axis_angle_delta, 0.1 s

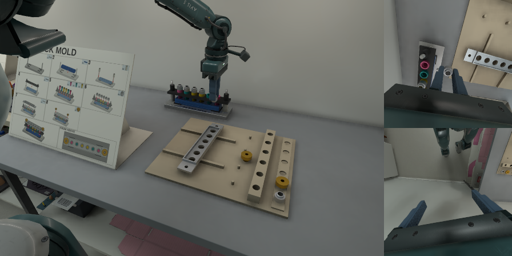R 317 -153 492, 0 0 -100, 0 100 0, 110. L 260 670 99, 0 -1 -100, -33 -94 1, 21. Base. Camera 246 -42 425, -7 84 -54, 100 8 0

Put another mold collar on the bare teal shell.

right position: 0.0 0.0 0.0
left position: -0.9 3.9 0.4; rotation: 0.82 0.29 -0.49 0.3; gripper: 1.0
base: 0.0 0.0 0.0
